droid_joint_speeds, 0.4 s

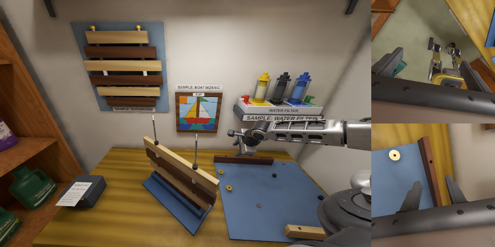R joints 48 96 -71 103 66 -41 -35, 411 -537 152, 49 -18 -86, 71 -49 51, 46. L joints 128 55 -89 113 -56 109 -116, 330 220 446, 0 0 -100, 0 -100 0, 110. Torso joints 479. Base. Head -32 29. Camera 117 -48 579, 74 -47 -48, -53 -85 0

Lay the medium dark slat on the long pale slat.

[-0.22, -0.27, -0.19, -0.54, -0.76, 0.38, 0.57, 0.58, 0.00, 0.00, 0.00, 0.00, 0.00, 0.00, 0.00, 0.00, 0.000, 0.000, 0.000, 0.000, 0.00, 0.00]
